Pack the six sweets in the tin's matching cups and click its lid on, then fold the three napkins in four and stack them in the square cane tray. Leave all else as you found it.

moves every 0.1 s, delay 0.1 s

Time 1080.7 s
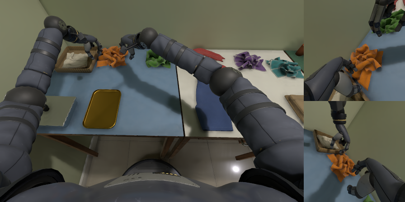C557 R464603395477594527440465572040t515519624i523574625m506574625r490540566l479539560e554574317 L421612400500600501454501411038t515480624i524427625m506427625r490460566l478461559e402580303 E500557

R478517520e466493500 L502512500
R483524518e468489499 L501512500
R489523514e472491498 L500510500
R493520510e477495496 L500507500
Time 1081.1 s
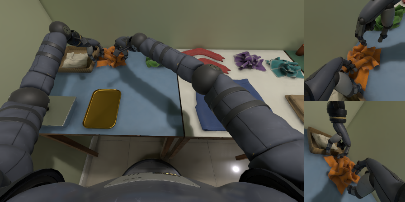C557 R456612402476593528440463571040t515519624i523574625m506574625r490540566l479539560e539570316 L421617401500600500453500412038t515480624i524427625m506427625r490460566l478461559e404582303 E500557

R496513507e483496496 L501504500500501500500
R498508504 L501502500
hold
R500502500
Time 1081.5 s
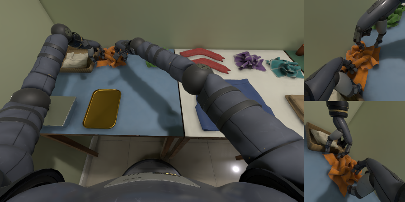C557 R455616404476593528441463571040t515519624i523574625m506574625r490540566l479539560e534569315 L422618401500600500452500412038t515480624i524427625m506427625r490460566l478461559e404582303 E500557

L500500499
hold
hold
R500502500 L500502500
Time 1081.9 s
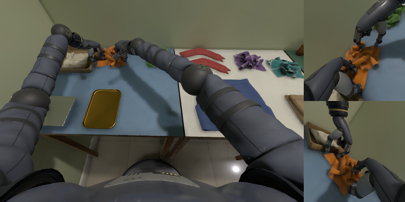C557 R455616404476593528441463571040t515519624i523574625m506574625r490540566l479539560e534570315 L422618400500600500452500412038t515480624i524427625m506427625r490460566l478461559e404582303 E500557

R500505500 L500506501
R500508500 L500510501
R500509501 L500512501
R499509501 L500511501
